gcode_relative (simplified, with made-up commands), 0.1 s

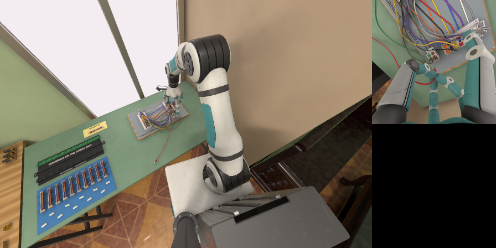R 600 69 140, -9 6 -99, 30 -95 -9, 3, tips 0 -9 133, 89 -29 145, 6 7 133, -6 8 133, -89 -29 145. Base. Camera 8 167 832, 50 -16 -85, -29 -96 0

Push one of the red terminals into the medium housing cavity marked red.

G91 G1 X20.2 Y6.1 Z-2.0 A-1.1 B-0.5 C0.0 S0.0
